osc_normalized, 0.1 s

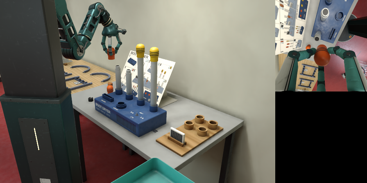R 422 -170 342, 0 0 -100, -60 80 0, 36, tips 0 -24 152, 25 14 152, -23 13 152. Base. Camera -910 -488 676, 91 12 -39, 12 -99 -1

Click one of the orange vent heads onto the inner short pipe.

[-0.037, -0.074, -0.023, 0.000, 0.002, -0.153, 0.71, 0.000, 0.000, 0.000, 0.000, 0.000, 0.000, 0.000, 0.000, 0.000, 0.000, 0.000, 0.000]
